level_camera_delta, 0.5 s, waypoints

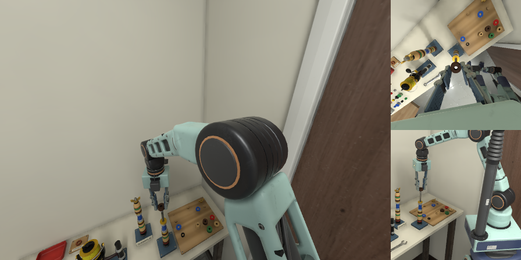R -149 511 402, 0 100 1, 100 0 10, 30. Base. Camera 799, 0 38 93, 100 0 0

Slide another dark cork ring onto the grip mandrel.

R500530500500500500497 B500500500
